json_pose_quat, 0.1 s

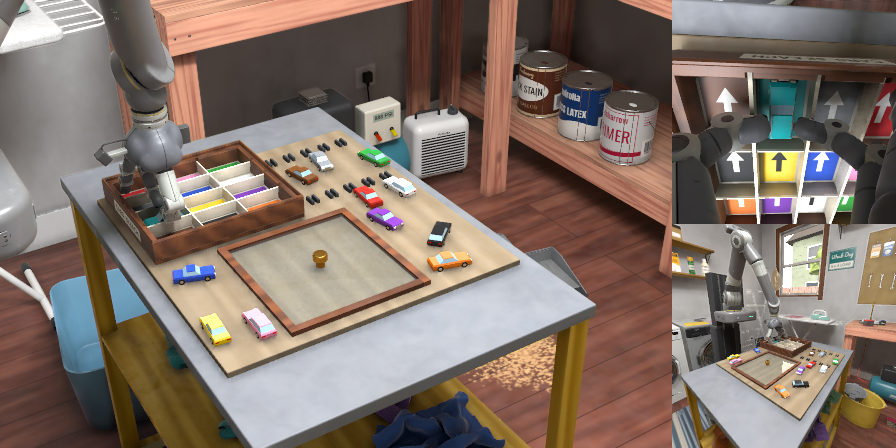R 420 118 56, 0 5 -100, 1 100 5, 21, tips 0 -24 158, 30 107 171, 0 20 161, -30 105 171. Base. Camera -33 -1313 914, 42 74 -52, 86 -51 -4
{"arm": {"position": [0.420, 0.118, 0.056], "rotation": [0.002, 0.004, 1.000, 0.027], "gripper": 0.021, "thumb": [0.000, -0.024, 0.158], "index": [0.030, 0.107, 0.171], "middle": [0.000, 0.020, 0.161], "ring": [-0.030, 0.105, 0.171]}, "base": [0.000, 0.000, 0.000]}

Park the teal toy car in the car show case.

{"arm": {"position": [0.419, 0.115, 0.075], "rotation": [0.001, 0.009, 1.000, 0.027], "gripper": 0.024, "thumb": [0.000, -0.024, 0.159], "index": [0.030, 0.114, 0.166], "middle": [0.000, 0.022, 0.161], "ring": [-0.030, 0.112, 0.167]}, "base": [0.000, 0.000, -0.001]}
